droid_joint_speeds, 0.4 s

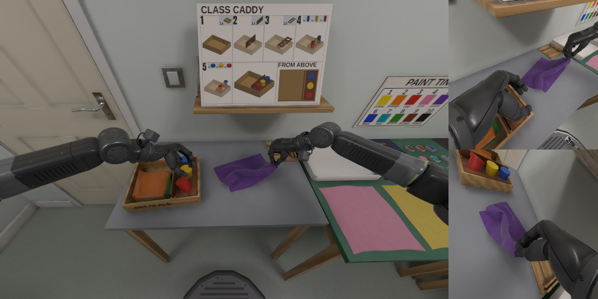R joints 73 55 -78 95 89 -49 -15, 521 -209 124, 1 3 -100, 63 77 3, 0, tips 15 39 126, 25 49 125, 6 49 127, -10 43 56, -22 42 51. L joints 84 62 -89 118 83 -41 55, 432 125 191, -22 -54 -82, -96 25 9, 32, tips 14 -23 124, 24 -71 125, 7 -70 125, -10 -40 66, -21 -39 60. Torso joints 297. Base. Head 0 42. Camera 94 1 611, 72 0 -70, 0 -100 0

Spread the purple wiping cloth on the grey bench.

[0.00, 0.00, 0.00, 0.00, 0.00, 0.00, 0.00, 1.00, 0.000, 0.000, 0.000, 0.000, 0.000, 0.000, 0.000, 0.000, 0.000, 0.000, 0.000, 0.000, 0.000, 0.000, 0.000, 0.00, 0.00, 0.00, 0.00, 0.00, 0.00, 0.00, 0.67, 0.000, 0.000, 0.000, 0.000, 0.000, 0.000, 0.000, 0.000, 0.000, 0.000, 0.000, 0.000, 0.000, 0.000, 0.000, 0.000, 0.000, 0.000, 0.000, 0.00, 0.00]
